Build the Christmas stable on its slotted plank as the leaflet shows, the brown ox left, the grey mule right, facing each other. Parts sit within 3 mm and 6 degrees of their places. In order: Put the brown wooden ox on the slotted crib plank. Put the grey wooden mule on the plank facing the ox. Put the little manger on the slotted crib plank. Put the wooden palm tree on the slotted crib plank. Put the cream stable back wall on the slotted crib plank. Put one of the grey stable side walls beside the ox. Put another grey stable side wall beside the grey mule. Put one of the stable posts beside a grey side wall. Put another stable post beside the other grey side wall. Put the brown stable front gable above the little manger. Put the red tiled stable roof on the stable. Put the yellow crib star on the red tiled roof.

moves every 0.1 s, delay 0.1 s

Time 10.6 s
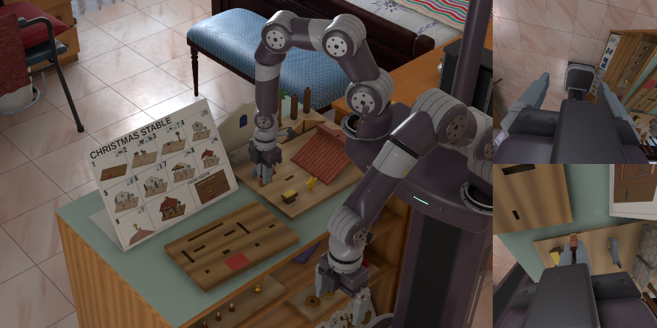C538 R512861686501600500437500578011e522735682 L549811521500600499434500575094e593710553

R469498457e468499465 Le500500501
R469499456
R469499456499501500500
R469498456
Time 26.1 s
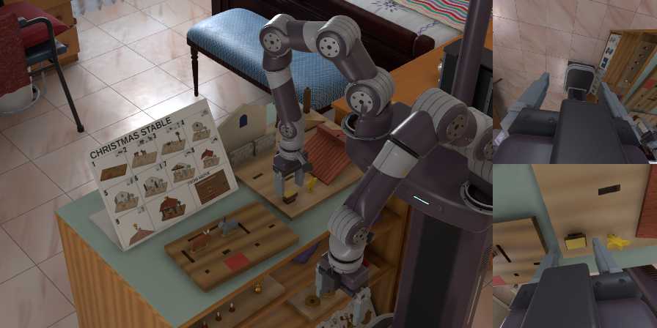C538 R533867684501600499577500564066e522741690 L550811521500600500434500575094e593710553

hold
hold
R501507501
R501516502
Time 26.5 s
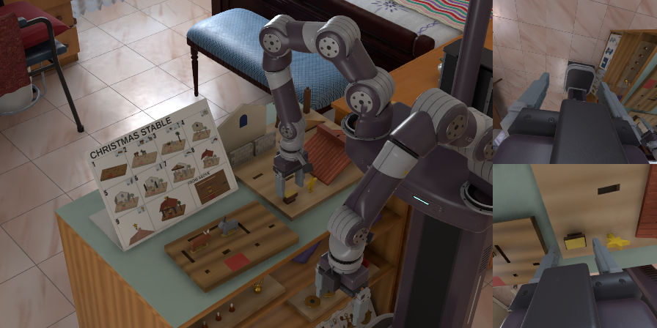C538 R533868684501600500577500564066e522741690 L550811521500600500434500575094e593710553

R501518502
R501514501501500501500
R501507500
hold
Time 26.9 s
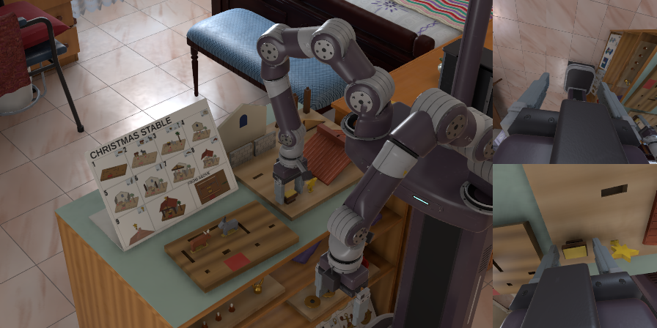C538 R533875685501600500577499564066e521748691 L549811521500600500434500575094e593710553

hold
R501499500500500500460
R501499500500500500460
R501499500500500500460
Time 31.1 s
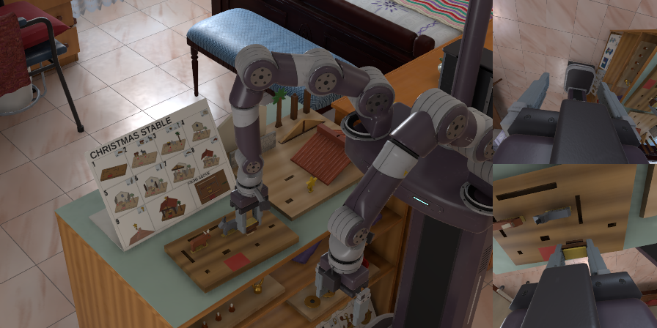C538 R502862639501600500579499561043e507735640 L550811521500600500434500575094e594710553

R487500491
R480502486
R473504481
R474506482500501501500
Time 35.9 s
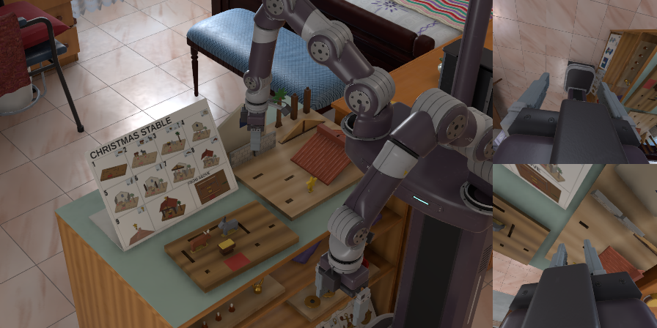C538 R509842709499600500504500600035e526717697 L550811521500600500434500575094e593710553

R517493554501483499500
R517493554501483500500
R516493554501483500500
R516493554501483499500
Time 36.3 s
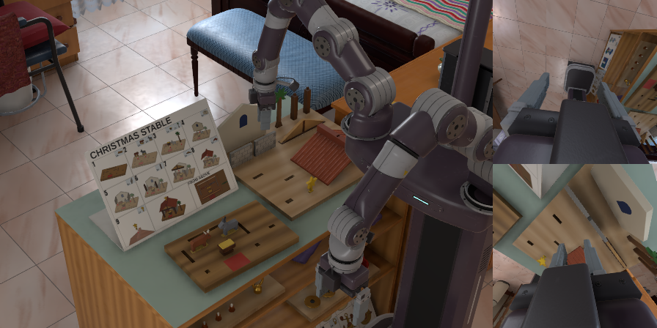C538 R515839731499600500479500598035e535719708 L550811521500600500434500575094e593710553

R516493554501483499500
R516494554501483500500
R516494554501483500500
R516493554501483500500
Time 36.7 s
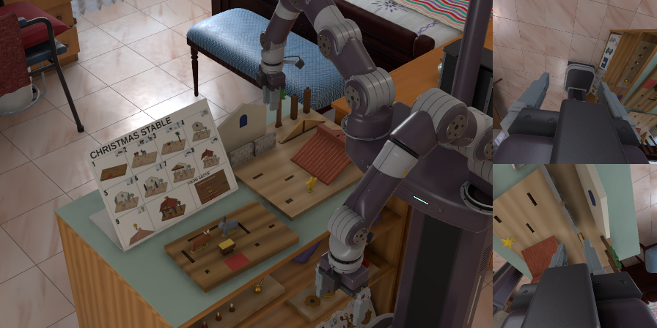C538 R521837753499600499456501590035e543723718 L550811521500600500434500575094e593710553

R516495552501485500500
R515497548501489500500
R512501537501493500500
R508505525
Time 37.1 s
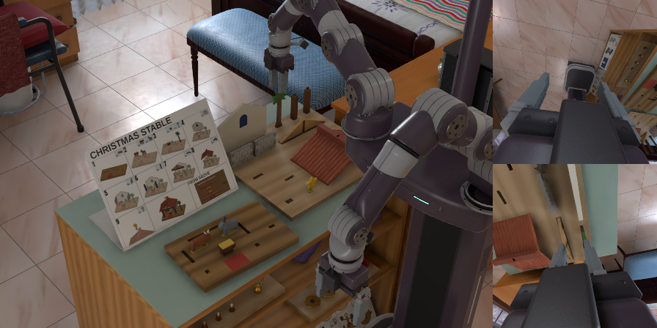C538 R526835775499600498438501578035e549733726 L550811521500600500434500575094e593710553

R505505512
hold
hold
R501499500501500500500
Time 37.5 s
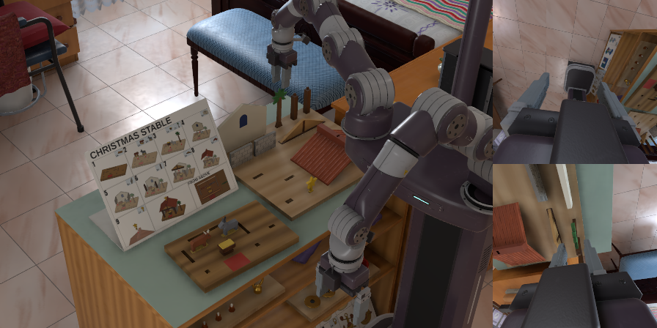C538 R529837782499600499436500577035e550739729 L550811522500600500434500575094e593710553

hold
R500502499
R499509498500501499500
R498517498
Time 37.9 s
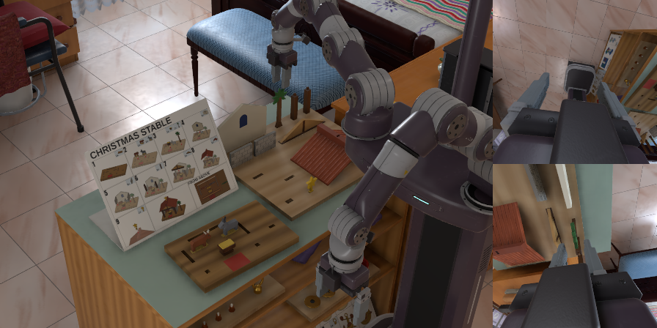C538 R528837782499600500436500577035e550739729 L550811521500600500434500575094e593710553

R499525499
R500530499
R501531499
R501528500
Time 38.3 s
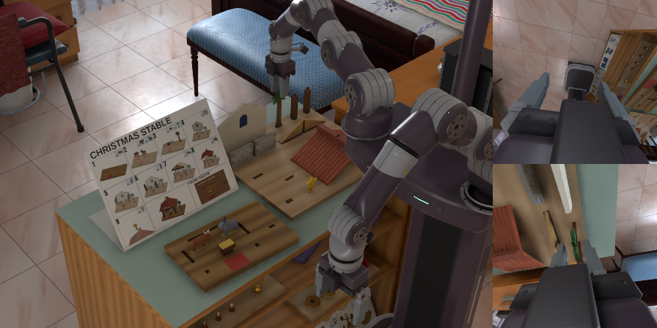C538 R528847781500600499436501577035e548747731 L550811521500600500434500575094e593710553

R501521500
R501514499
R501506499
hold
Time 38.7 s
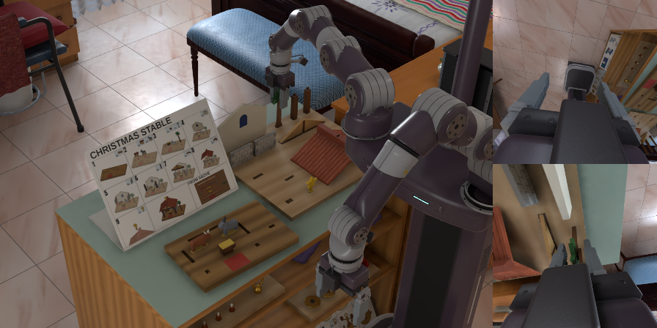C538 R528857781500600499436501577035e548755732 L550811522500600500434500575094e593710553

hold
R501499500501500500465
hold
hold
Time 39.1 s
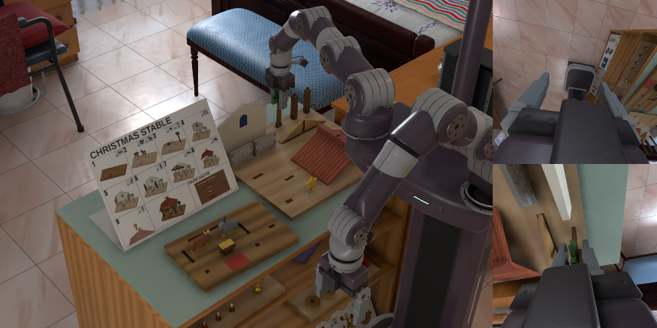C538 R528858781500600500436500577014e548755732 L550811521500600500434500575094e593710553

hold
hold
hold
R500493499
R500486499
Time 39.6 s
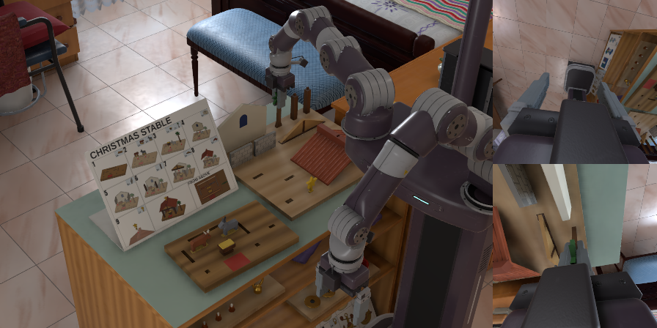C538 R528857781500600500436500577011e548755732 L550811521500600500434500575094e593710553

R501477499
R501469499
R501457498
R501450494
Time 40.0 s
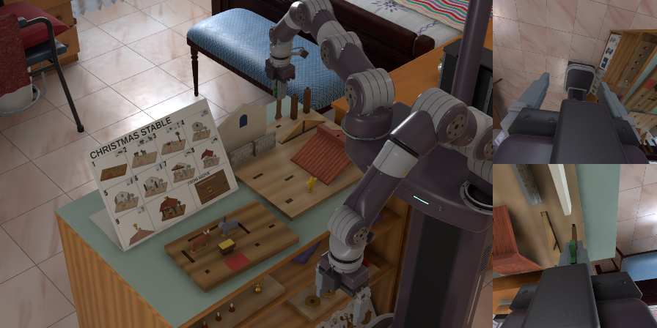C538 R528847781500600501436499577011e548747731 L550811521500600500434500575094e593710553

R500452483
R499461471499501500500
R498477458
R497492448
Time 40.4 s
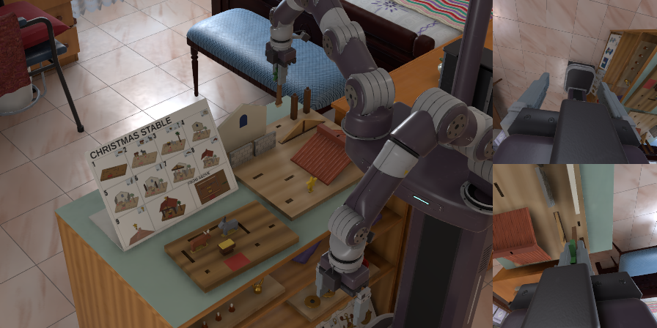C538 R527829773500600502437499578011e549729725 L550811521500600500434500575094e593710553

R497503443499500499500
R497507443
R497508443
R497508443499501500500
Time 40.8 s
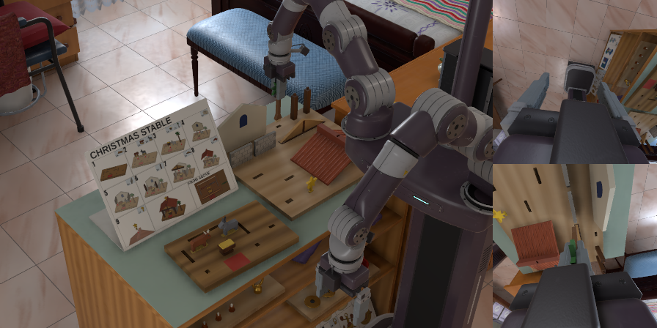C538 R525830750501600501437499578011e546717715 L550811521500600500434500575094e593710553

R497508443
R497509443
R497509443
R497509443
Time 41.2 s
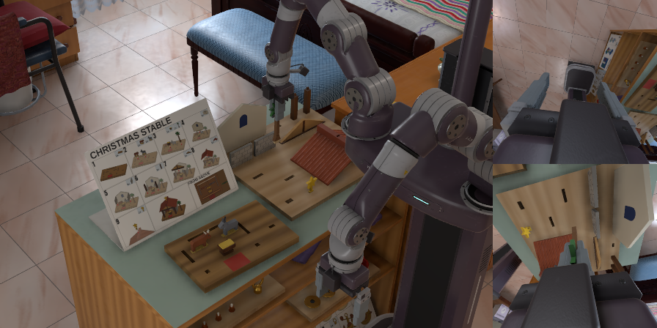C538 R524834726501600501438499579011e541712706 L550811521500600500434500575094e593710553

R498509443
R498509443499501500500
R497508445
R498508446
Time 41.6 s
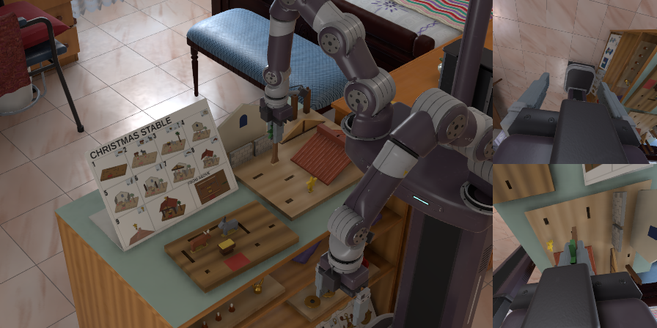C538 R522838703501600501439500579011e533711696 L550811521500600500434500575094e593710553

R499509444500500500500
R501511442e497511452 Le500500499
R501511441e496511453 Le500500499
R500510441499501500500
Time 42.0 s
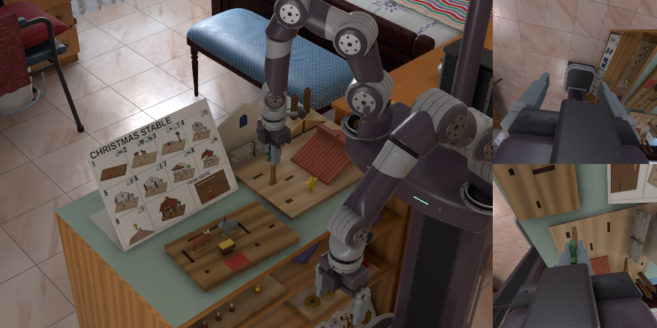C538 R520841681502600503439499579011e531714678 L550811521500600500434500575094e593710553

R499511446
R499512450
R500513462
R501512476
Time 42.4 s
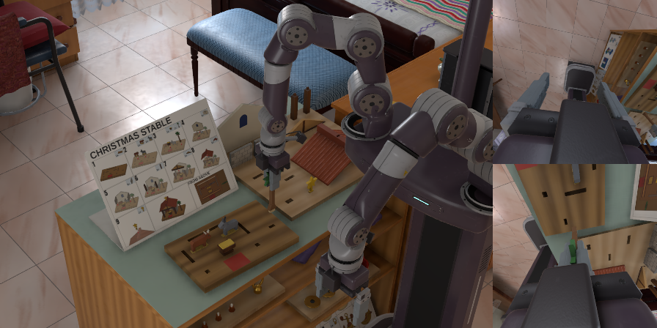C538 R519845659502600503440499580011e531718660 L550811521500600500434500575094e593710553

R502508488
hold
hold
hold
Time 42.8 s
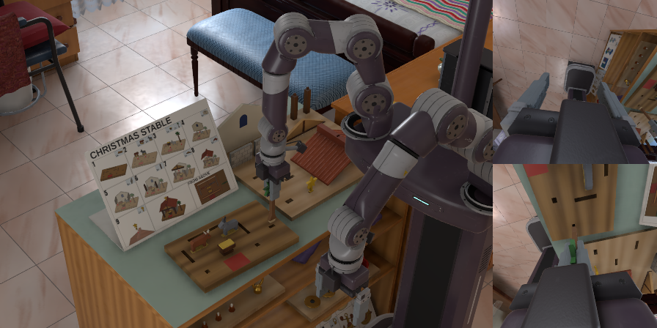C538 R519848655502600502440500580011e529722655 L550811521500600500434500575094e593710553

R501503500
R502506499499500501500
R502507499
R502506500
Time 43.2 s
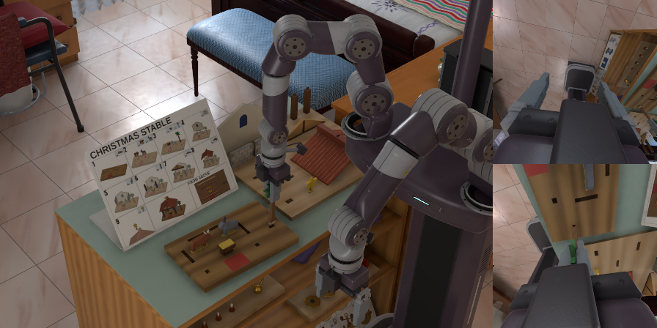C538 R519850655501600501440500580011e528723655 L550811521500600500434500575094e593710553

R501505500
R501505500
R500506500
R501507500
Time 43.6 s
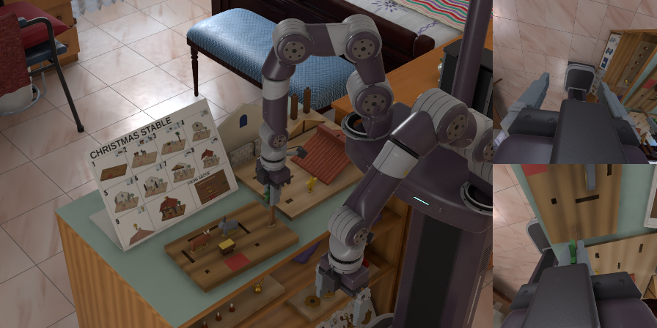C538 R519853655501600501440500580011e528726655 L550811521500600500434500575094e593710553

R501506500
R502505500
hold
R501502500
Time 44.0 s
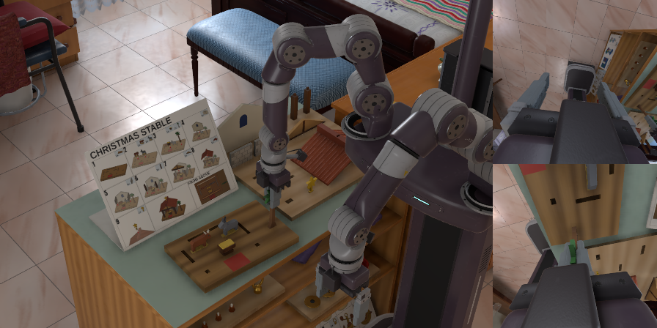C538 R519855655501600501440500580011e528728655 L550811521500600500434500575094e593710553

hold
hold
R501502500500500500519
hold
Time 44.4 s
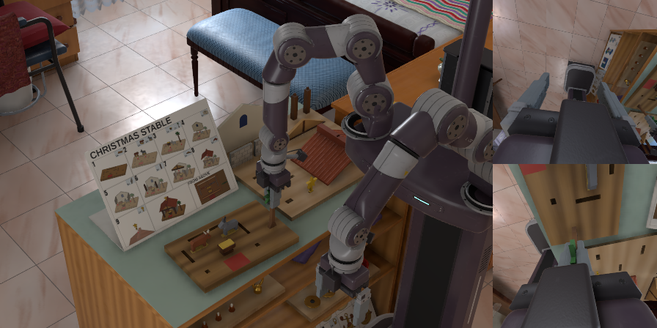C538 R519855655501600501440500580011e528728655 L550811521500600500434500575094e593710553

hold
R501500501
R501495501
R502489500
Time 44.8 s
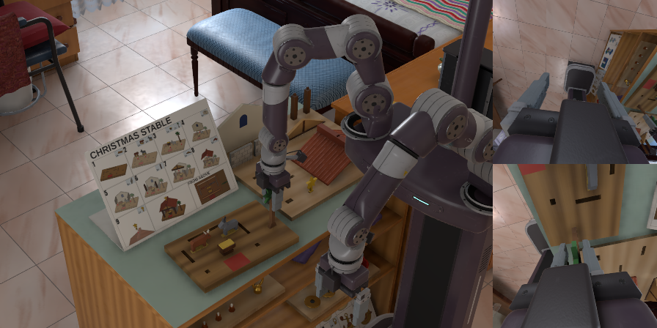C538 R519856655501600501440500580030e529729655 L550811521500600500434500575094e593710553

R501479500
R501468500
R500460503
R500455507
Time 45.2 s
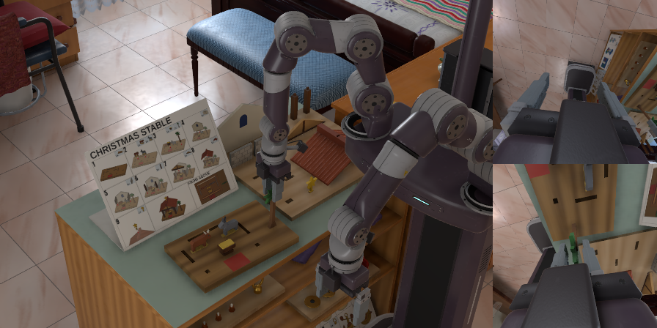C538 R519845655501600501440500580030e529721655 L550811521500600500434500575094e593710553

R499457515
R496465527
R493476539500499500506
R491487548
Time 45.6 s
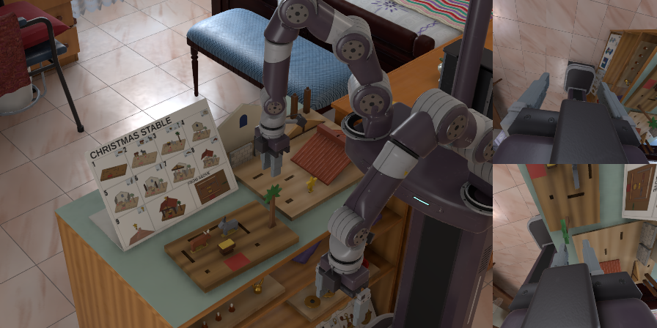C538 R517829663500600501440500580034e530704660 L550811521500600500434500575094e593710553

R489496553
R489500555
R489502555501499500500
R489502554
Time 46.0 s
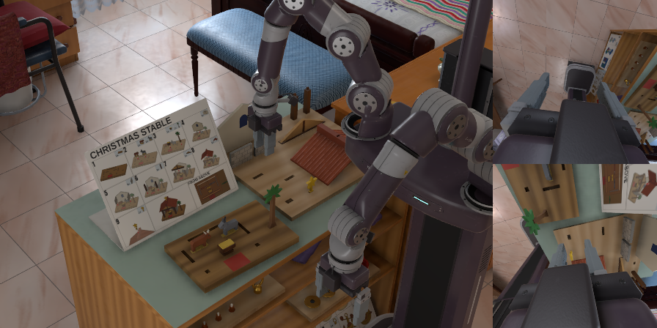C538 R513828684500600499439501579036e532703675 L550811521500600500434500575094e593710553

R490503554501499500500
R490502555
R490503555
R490503554
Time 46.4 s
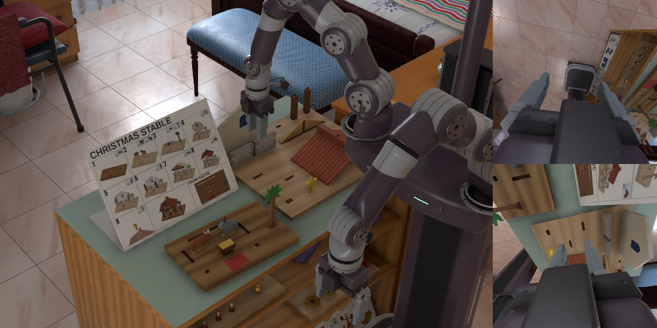C538 R508829706501600499438501578036e532708688 L550811521500600500434500575094e593710553

R490503554501499500500
R489502554
R490502554501499501500
R490502554
